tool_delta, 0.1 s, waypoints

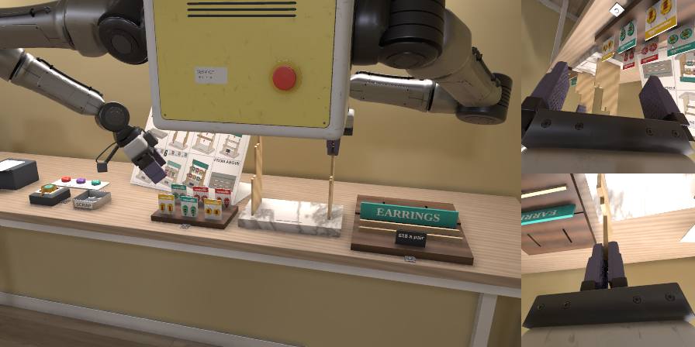R 193 306 1098, 5 98 18, -97 1 22, 6. L -263 353 1057, 56 82 14, -23 0 97, 94. Base. Camera 508, 0 32 95, 100 0 0

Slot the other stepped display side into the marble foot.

R501500502500500501494 L499500500 B500500500
